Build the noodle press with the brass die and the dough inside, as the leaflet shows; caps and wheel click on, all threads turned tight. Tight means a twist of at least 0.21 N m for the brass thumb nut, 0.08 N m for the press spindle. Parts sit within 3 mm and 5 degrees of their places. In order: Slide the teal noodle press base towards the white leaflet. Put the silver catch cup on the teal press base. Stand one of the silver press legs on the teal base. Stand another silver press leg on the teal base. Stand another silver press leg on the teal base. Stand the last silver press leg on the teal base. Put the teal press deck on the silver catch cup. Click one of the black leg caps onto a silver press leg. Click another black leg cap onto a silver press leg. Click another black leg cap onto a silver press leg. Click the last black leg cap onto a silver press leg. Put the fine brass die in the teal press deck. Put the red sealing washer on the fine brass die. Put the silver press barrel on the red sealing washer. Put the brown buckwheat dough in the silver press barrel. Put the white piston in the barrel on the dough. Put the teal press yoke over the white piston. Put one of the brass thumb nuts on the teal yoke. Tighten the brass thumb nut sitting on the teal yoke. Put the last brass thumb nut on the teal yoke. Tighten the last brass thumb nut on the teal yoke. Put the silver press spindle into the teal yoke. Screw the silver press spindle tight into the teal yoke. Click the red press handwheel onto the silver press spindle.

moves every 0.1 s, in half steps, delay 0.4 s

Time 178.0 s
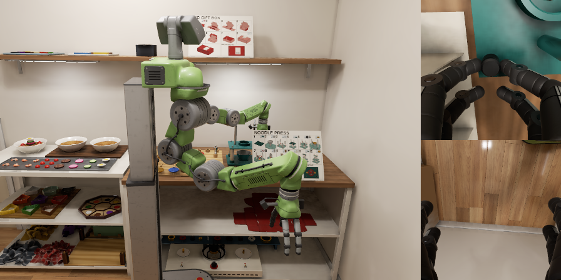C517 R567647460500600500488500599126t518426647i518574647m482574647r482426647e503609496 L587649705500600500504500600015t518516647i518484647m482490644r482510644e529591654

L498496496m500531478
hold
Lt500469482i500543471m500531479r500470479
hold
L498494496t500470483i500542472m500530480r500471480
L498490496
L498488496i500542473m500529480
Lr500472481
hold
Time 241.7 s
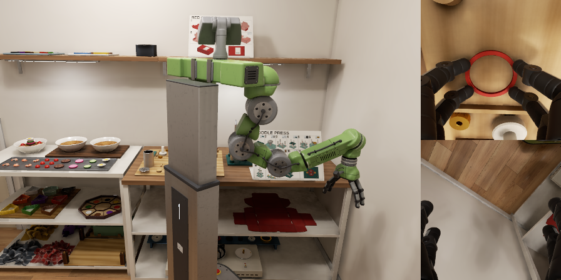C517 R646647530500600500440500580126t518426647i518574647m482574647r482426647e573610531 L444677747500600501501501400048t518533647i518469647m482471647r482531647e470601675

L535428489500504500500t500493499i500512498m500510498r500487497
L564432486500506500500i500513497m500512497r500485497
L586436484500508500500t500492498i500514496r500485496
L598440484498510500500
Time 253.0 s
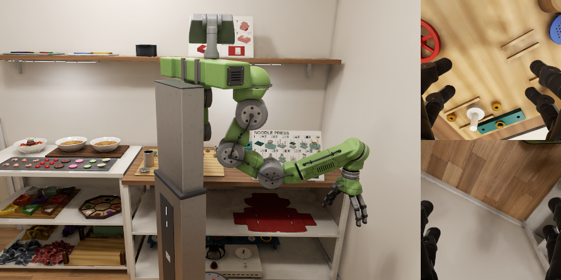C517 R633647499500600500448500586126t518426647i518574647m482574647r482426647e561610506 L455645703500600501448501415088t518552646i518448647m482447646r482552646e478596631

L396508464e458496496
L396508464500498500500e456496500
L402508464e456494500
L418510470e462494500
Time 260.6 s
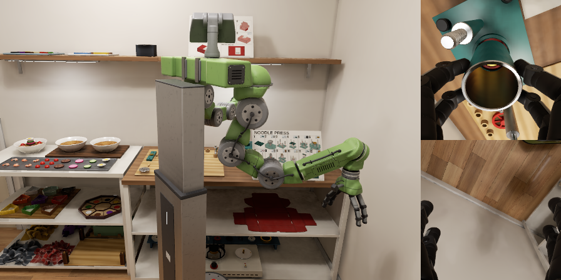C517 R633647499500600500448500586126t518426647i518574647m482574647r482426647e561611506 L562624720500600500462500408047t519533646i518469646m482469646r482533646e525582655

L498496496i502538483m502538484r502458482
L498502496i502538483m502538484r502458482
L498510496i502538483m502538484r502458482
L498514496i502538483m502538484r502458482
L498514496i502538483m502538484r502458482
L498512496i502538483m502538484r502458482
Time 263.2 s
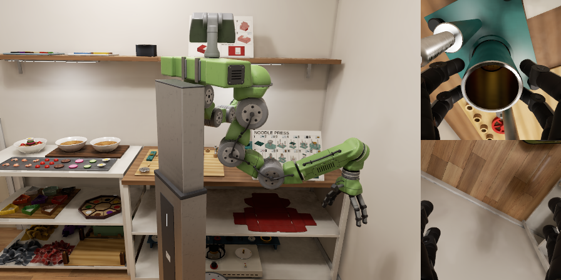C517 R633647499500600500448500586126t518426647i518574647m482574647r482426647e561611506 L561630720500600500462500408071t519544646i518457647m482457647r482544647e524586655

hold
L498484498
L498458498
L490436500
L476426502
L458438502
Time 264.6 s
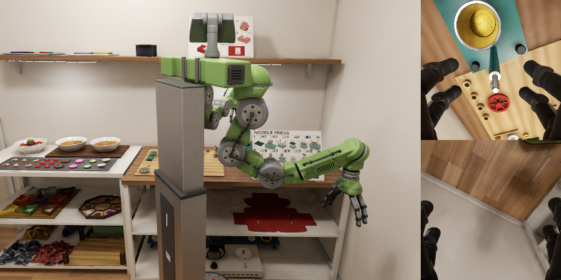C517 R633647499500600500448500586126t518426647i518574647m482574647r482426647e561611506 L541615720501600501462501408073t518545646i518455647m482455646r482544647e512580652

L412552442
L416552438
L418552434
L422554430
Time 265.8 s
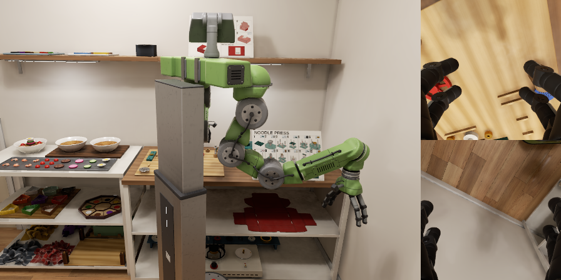C517 R633647498500600500448500586126t518426647i518574647m482574647r482426647e561611506 L489644685500600501460501408073t518545646i518455647m482455646r482544647e489607610

L438538458498502500500
L458524474
hold
L494502498
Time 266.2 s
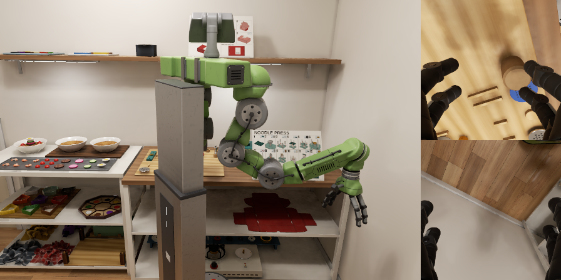C517 R633647498500600500448500586126t518426647i518574647m482574647r482426647e561611506 L473655671500600501460501408073t518545646i518455647m482455646r482544647e488614598

hold
hold
hold
hold
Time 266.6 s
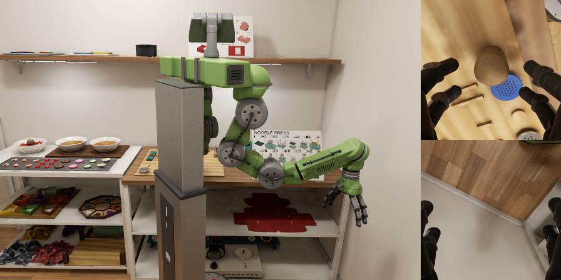C517 R633647498500600500448500586126t518426647i518574647m482574647r482426647e561611506 L466659667501600500459500409073t518545646i518455647m482455646r482544647e488615596

L500500502
hold
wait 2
L498516498t500494500i500506500m500506500r500494500
L496534496t500488500i500511500m500511500r500489500
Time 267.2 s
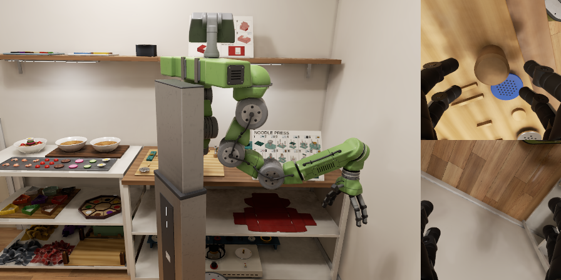C517 R633647498500600500448500586126t518426647i518574647m482574647r482426647e561611506 L466659667500600500459500409073t518545646i518455647m482455646r482544647e488615596

L496540496500500502500t500488500i500512500m500512500r500488500
L498536498t500488500i500512500m500512500r500488500
L498522500t500489500i500512500m500512500r500488500
L498508500t500489500i500512500m500512500r500488500
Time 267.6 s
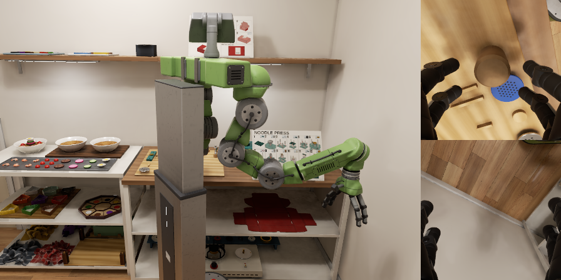C517 R633647498500600500448500586126t518426647i518574647m482574647r482426647e561611506 L465662667500600500459500409064t518540646i518460647m482460646r482540647e488617596

Lt500499500i500504499m500503499r500497499
Lt500497499i500506498m500506498r500495498
Lt500499499i500503498m500503498r500498498
L500496500i500502499m500502499r500498499
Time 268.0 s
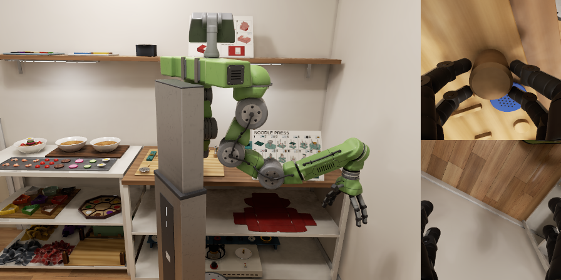C517 R633647498500600500448500586126t518426647i518574647m482574647r482426647e561611506 L465667667499600500459500409039t518527646i518472647m482472647r482528647e489619595

L500476502
L504454506
L518446522m500502500
L534446542i500502500
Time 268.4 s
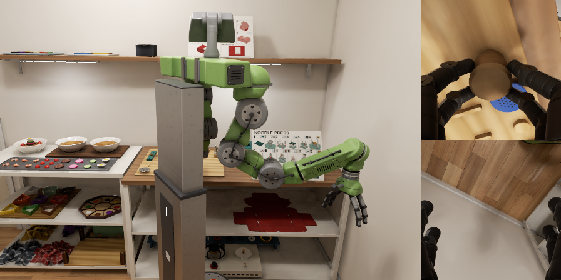C517 R633647498500600500448500586126t518426647i518574647m482574647r482426647e561611506 L465667667499600500459500409035t518526646i518474646m482474646r482525646e489619595

L548442562t500496499i500505499m500505499r500495499
L556438574500498498500i500506499m500506499r500494499
L560438578t500495499
L562438578
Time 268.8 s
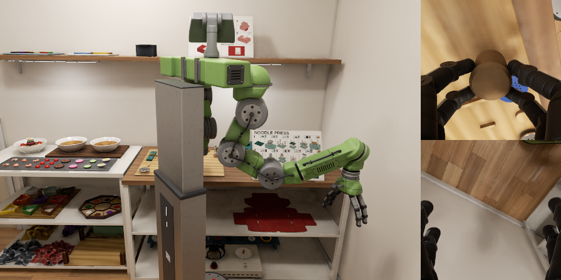C517 R633647498500600500448500586126t518426647i518574647m482574647r482426647e561611506 L468659670499600500459500409036t518526646i518474646m482474646r482526646e488616597

L562436578
L562436576
L562436574
L564436574
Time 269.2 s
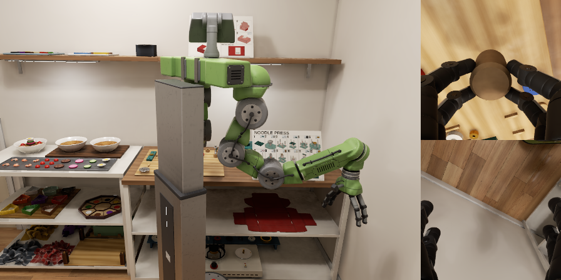C517 R633647499500600500448500586126t518426647i518574647m482574647r482426647e561611506 L481645687499600499460499408033t518525646i518475646m482475646r482524646e487607615

L566436572
L568438570i500505499m500505499
L570436568
L572436566502498498500
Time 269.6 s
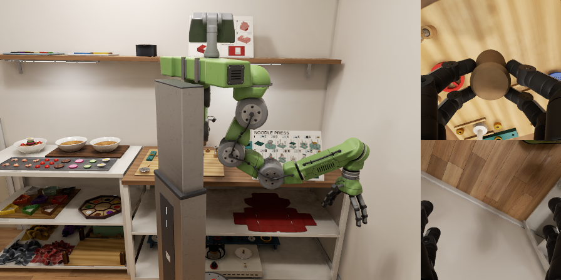C517 R633647499500600500448500586126t518426647i518574647m482574647r482426647e561611506 L495632704499600499460499408032t518524646i518476646m482475646r482524646e491596632

L576436560
L578436556
L584436548
L588436540
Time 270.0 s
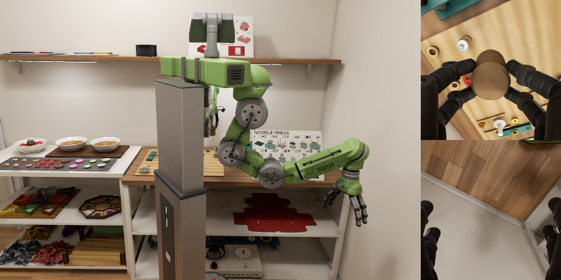C517 R633647499500600500448500586126t518426647i518574647m482574647r482426647e561611506 L508621717499600499460499408032t518524646i518476646m482476646r482524646e496587644

L594436528
L594438514
L592444496
L586454480502498500500
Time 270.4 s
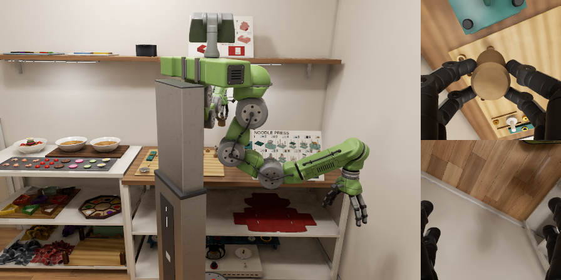C517 R633647499500600500448500586126t518426647i518574647m482574647r482426647e561611506 L528607729500600499461499408031t518524646i518476646m482476646r482524646e508571661

L574478468
L562504464
L548540462
L538560466
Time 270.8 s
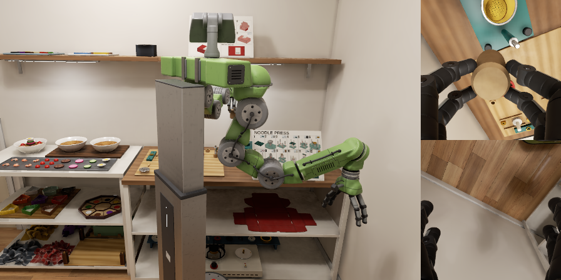C517 R633647499500600500448500586126t518426647i518574647m482574647r482426647e561611506 L547596730499600499461499408031t518524646i518476646m482476646r482524646e519560664

L528568470
L520556476500500498500
L508532486
L500510494
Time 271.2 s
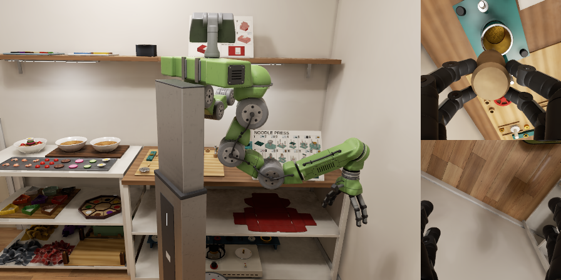C517 R633647498500600500448500586126t518426647i518574647m482574647r482426647e561611506 L559602723499600500462499408031t518524646i518476646m482476646r482524646e525567660

hold
hold
L498496496
hold
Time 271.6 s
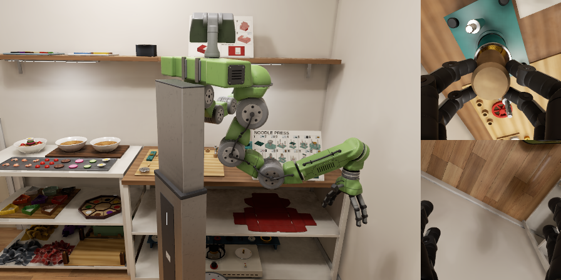C517 R633647499500600500448500586126t518426647i518574647m482574647r482426647e561611506 L562610721500600500462500408031t518524646i518476646m482476646r482524646e526575658

L498498494
L498500492502500500500
L496504492
L496506494
L498512496e500504500
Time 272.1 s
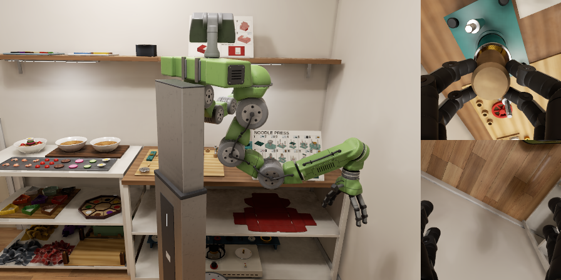C517 R633647499500600500448500586126t518426647i518574647m482574647r482426647e561611506 L562610720500600500462500408031t518524646i518476646m482476646r482523646e526575658

L498516498e500504500
L498522498e500510498
L498532496e500520498
L500538496e500520496
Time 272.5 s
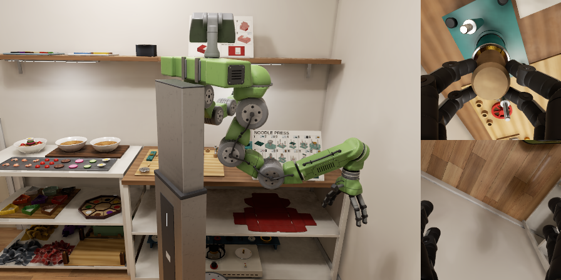C517 R633647499500600500448500586126t518426647i518574647m482574647r482426647e561610506 L561612720500600500462500408031t518524646i518476646m482476646r482523646e525577657

L500538496e500518494
L498526498
hold
L498500498
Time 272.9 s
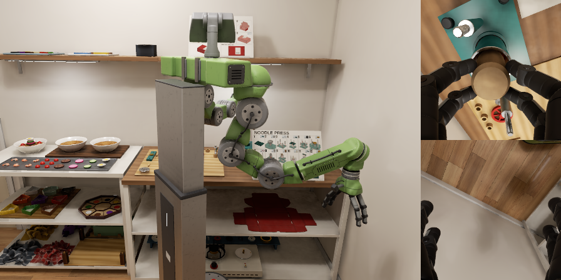C517 R633647499500600500448500586126t518426647i518574647m482574647r482426647e561610506 L561618720500600500462500408031t518524646i518476646m482476646r482523646e525579656

hold
Lr500496500
Lt500498500i500502500m500502500r500498500
Lt500501500i500501500m500501500r500500499
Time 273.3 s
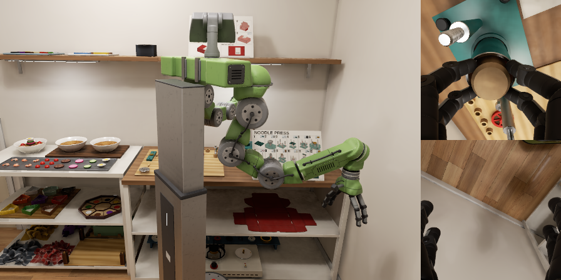C517 R633647498500600500448500586126t518426647i518574647m482574647r482426647e561610506 L561623720500600500462500408031t518524646i518477646m482476646r482523646e524582655

Li500499500m500499500r500501500
Lt500502500i500498500m500498500r500502500
Lt500502500i500497500m500497500r500502500
Lt500503500i500496500m500496500r500503500
Lt500509500i500489500m500489500r500510500
Lt500514500i500481500m500482500r500515501
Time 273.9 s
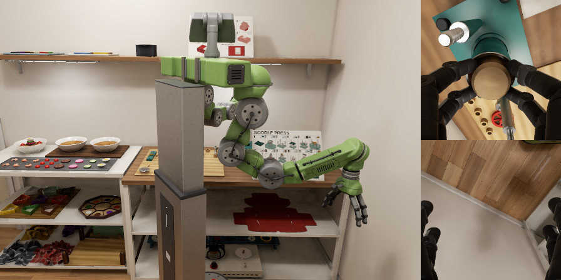C517 R633647499500600500448500586126t518426647i518574647m482574647r482426647e561610506 L561623720500600500462500408033t518525646i518476646m482476646r482525646e525582655

Lt500515501i500476500m500477500r500520501
Li500486500m500485500r500513500
Lt500505500i500496500m500495500r500506500
Lm500502500
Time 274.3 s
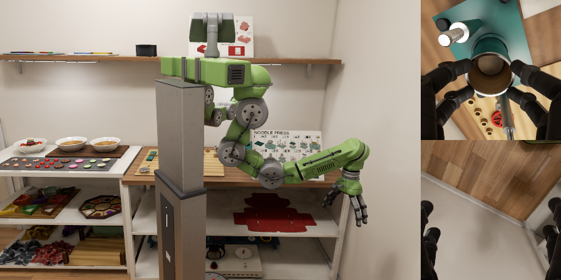C517 R633647499500600500448500586126t518426647i518574647m482574647r482426647e561610506 L561623720500600500462500408045t518531646i518470646m482470646r482530646e525582655

Li500503500
hold
L498494498
L498488498
L498486498
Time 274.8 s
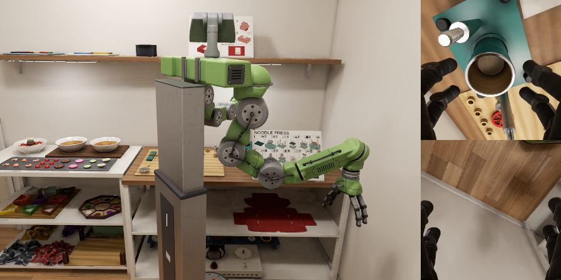C517 R633647499500600500448500586126t518426647i518574647m482574647r482426647e561610506 L561623720500600500462500408073t518544647i518454646m482454646r482545647e524582655

hold
hold
hold
hold
hold
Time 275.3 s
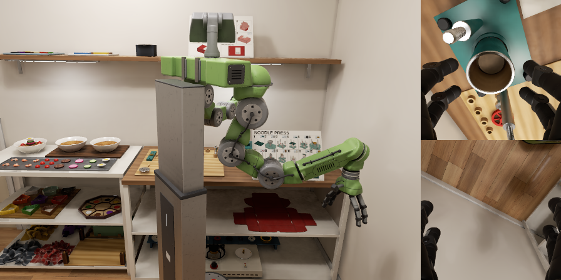C517 R633647499500600500448500586126t518426647i518574647m482574647r482426647e561610506 L561621720500600501462501408073t518544646i518455646m482455646r482545647e525581655

L498498496
L498498494
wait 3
L492480500t500495500i500505500m500505500r500495500
L480462502t500496500i500506500m500506500r500494500
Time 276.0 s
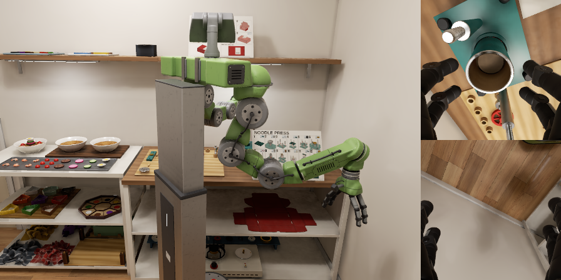C517 R633647499500600500448500586126t518426647i518574647m482574647r482426647e561610506 L561621719500600500462500408073t518544646i518455646m482455646r482545647e524582655

L452454504500502500500t500498500i500502500m500502500r500498500
L424460504500508500500t500499500i500502500m500502500r500498500
L402460504500516500500t500494500i500508500m500508500r500493500
L394460500498522500500t500498500i500504500m500504500r500497500
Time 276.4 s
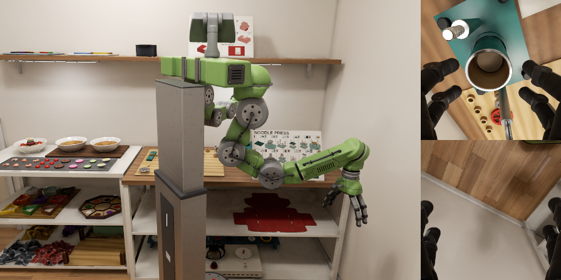C517 R633647499500600500448500586126t518426647i518574647m482574647r482426647e561610506 L560618720500600501462500408066t518541646i518458646m482458646r482541647e524579655

L406470492498524502500t501500500i500500501m500500501r500501500
L424486484500526502500t500503500i500497500m500497500r500503500
L440518478500526502500t500502500
L448550474498526502500
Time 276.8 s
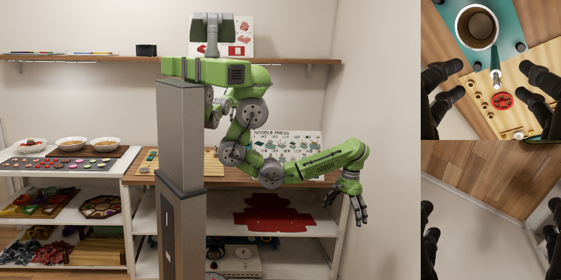C517 R633647499500600500448500586126t518426647i518574647m482574647r482426647e561610506 L542610721501600501453501412057t518537647i518464646m482464646r482537647e514574653

L452578468498526502500i500499500
L456588464500528500500
L464580466500524500500
L472560472500518500500
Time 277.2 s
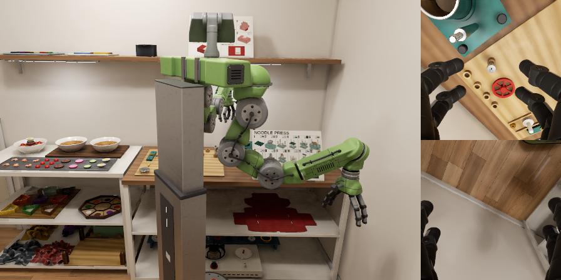C517 R633647499500600500448500586126t518426647i518574647m482574647r482426647e561610506 L529611718500600501439501421062t518540646i518461646m482461647r482539647e508574649

L486532482
hold
L500500498
hold
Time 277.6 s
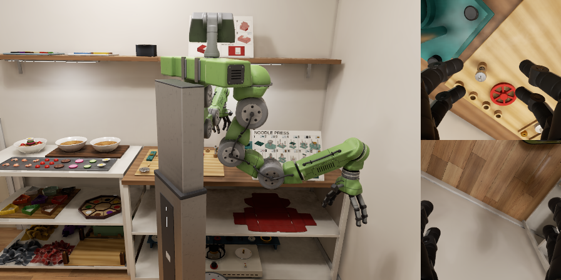C517 R633647499500600500448500586126t518426647i518574647m482574647r482426647e561610506 L521628711500600501426501433063t518540646i518461646m482461646r482539647e502588641

B499500499
B495507494
L498496498500502500500 B488518484
L494498500 B479532473
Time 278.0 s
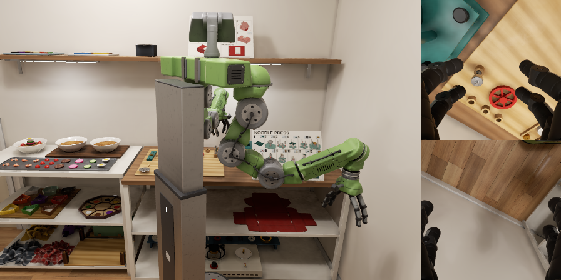C517 R633647499500600500448500586126t518426647i518574647m482574647r482426647e561610506 L520631710500600500424500435063t518540646i518461646m482461646r482539647e501591638

B473542464
B469549459
B468551456
B469548459
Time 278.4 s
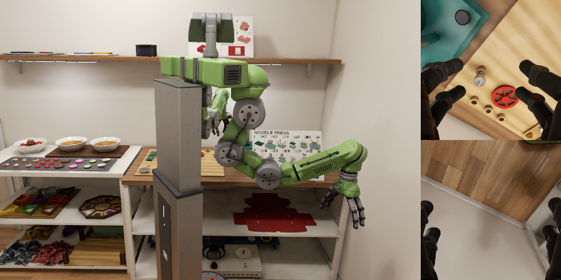C517 R625648495499600500452499588126t518426647i518574647m482574647r482426647e552610507 L522630711500600501421500439063t518540646i518461646m482461646r482539647e498591642

B474541464
B481530473
B489517484
hold
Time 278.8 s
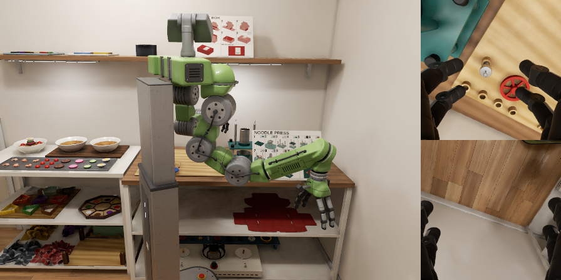C517 R598646493500600500462500592126t518426647i518574647m482574647r482426647e532610510 L518630719501600500415501448063t518540646i518461646m482461646r482539647e491591650

hold
hold
hold
hold
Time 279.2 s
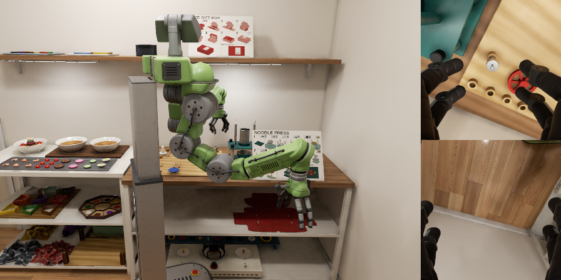C517 R583646492500600500468500595126t518426647i518574647m482574647r482426647e516611515 L519631723500600500411500454063t518540646i518461646m482461646r482539647e485591657

hold
hold
hold
hold
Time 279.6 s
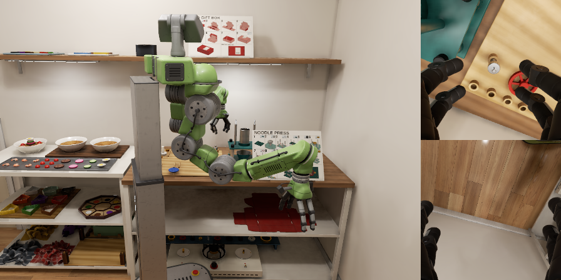C517 R585647492500600500468500595126t518426647i518574647m482574647r482426647e516610515 L520630722500600500411500454063t518540646i518461646m482461646r482539647e486591657

L495480497500502500500
L484466501500506500500
L468472505500512500500
L452490506500518500500
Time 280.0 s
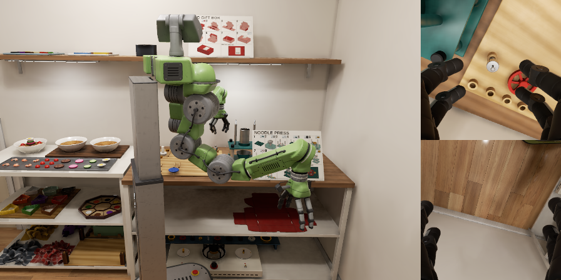C517 R584647492500600500468500595126t518426647i518574647m482574647r482426647e516610515 L519631722500600500411500453063t518540646i518461646m482461646r482539647e485591657

L433510511500526500500
L419522515500534500500
L414530517500536500500
L412530517500536502500
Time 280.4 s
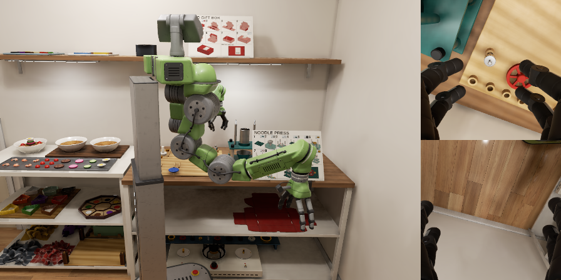C517 R584647492500600500468500595126t518426647i518574647m482574647r482426647e516610515 L515626723500600500409500459063t518540646i518461646m482461646r482539647e484588657

L411530515500538502500
L411530515500538502500
L411532515500538500500
L412530517500536500500
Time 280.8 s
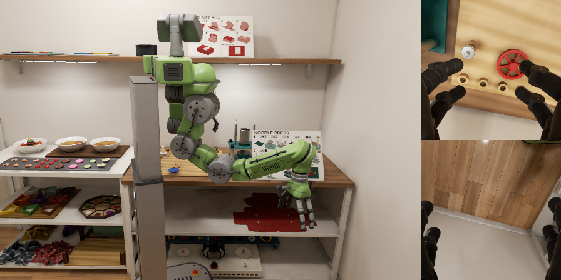C517 R584647492500600500468500595126t518426647i518574647m482574647r482426647e516610515 L499631727501600500402501482063t518540646i518461646m482461646r482539647e477589656

L412530517500536502500
L412530517502536502500
L411530515502536502500
L411530515500538500500
